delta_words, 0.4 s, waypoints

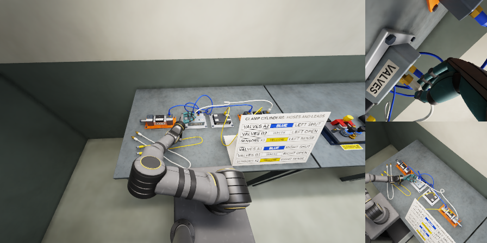R 68 601 481, 90 14 42, -42 1 91, 8, tips 13 26 105, 21 48 107, 6 47 106. Base. Camera 1544, 0 81 59, 100 0 0

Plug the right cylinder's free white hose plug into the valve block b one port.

R right 0 close 8t504532486i495482492m499486492 B500500500
